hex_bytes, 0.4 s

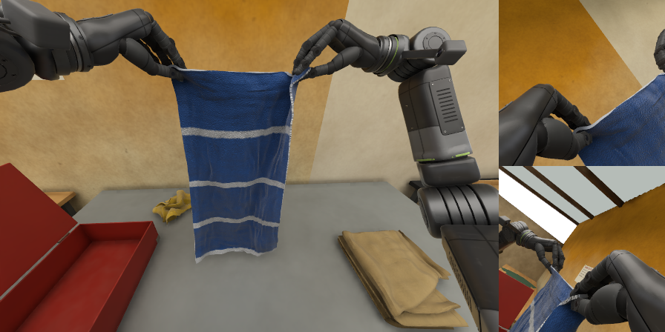R 104 2 380, -82 57 3, -57 -82 1, 0, tips 15 40 125, 22 51 126, 4 51 127, -12 47 122, -28 49 109. L -135 3 365, 44 58 69, -27 81 -52, 0, tips 14 -41 124, 22 -52 126, 6 -54 127, -13 -47 121, -28 -49 110. Base. Head -3 29. Camera 633, 0 50 87, 100 0 0

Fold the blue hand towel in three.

80380180180C80982FFFF8008008008008008008008008008008008008008008008057F27F980F7E384EFFF800800800800800800800800800800800800800800800800800800800800
